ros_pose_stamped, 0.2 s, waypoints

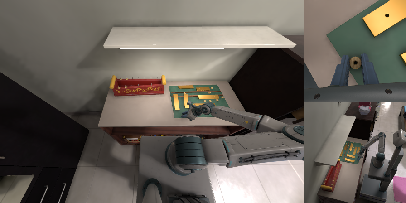R 379 -104 23, 23 44 -87, 89 -45 1, 20. Base. Camera -5 150 776, 57 0 -82, 1 -100 0
pose: {position: {x: 0.3795, y: -0.1042, z: 0.0231}, orientation: {x: -0.823, y: -0.506, z: -0.220, w: 0.132}}
gripper: {position: 0.0196}
base: {forward: 0.0000, left: 0.0000, turn_left: 0.000}

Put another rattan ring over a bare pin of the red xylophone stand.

pose: {position: {x: 0.3804, y: -0.1042, z: 0.0230}, orientation: {x: -0.825, y: -0.503, z: -0.221, w: 0.131}}
gripper: {position: 0.0168}
